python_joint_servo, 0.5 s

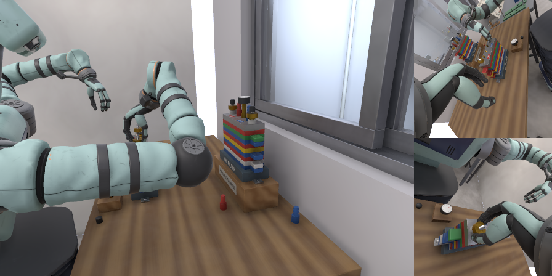R joints 91 32 -39 101 -109 112 110, 413 31 979, 0 0 -100, -54 84 0, 28, tips 12 18 105, 20 56 105, 6 62 105. L joints 99 127 -64 122 -62 83 116, 371 339 1042, 0 0 -100, -50 87 0, 34, tips 13 -16 104, 20 -62 105, 5 -63 105. Torso joints 136. Base. Camera 222 -668 1180, 50 82 -28, 85 -53 -5
right.servo_j([1.584, 0.558, -0.684, 1.759, -1.904, 1.952, 1.924])
right.gripper.move(0.028)
right.move_thumb(0.012, 0.018, 0.105)
right.move_index(0.020, 0.056, 0.105)
right.move_middle(0.006, 0.062, 0.105)
left.servo_j([1.729, 2.221, -1.119, 2.132, -1.090, 1.457, 2.033])
left.gripper.move(0.034)
left.move_thumb(0.013, -0.016, 0.104)
left.move_index(0.020, -0.062, 0.105)
left.move_middle(0.005, -0.063, 0.105)
torso.move(0.136)
base.move(0.000, 0.000, 0.000)

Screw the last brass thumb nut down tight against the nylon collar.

right.servo_j([1.574, 0.564, -0.672, 1.788, -1.929, 1.936, 1.988])
right.gripper.move(0.006)
right.move_thumb(0.015, 0.048, 0.094)
right.move_index(0.018, 0.043, 0.100)
right.move_middle(0.005, 0.048, 0.100)
left.servo_j([1.729, 2.223, -1.120, 2.132, -1.089, 1.457, 2.031])
left.move_index(0.020, -0.063, 0.105)
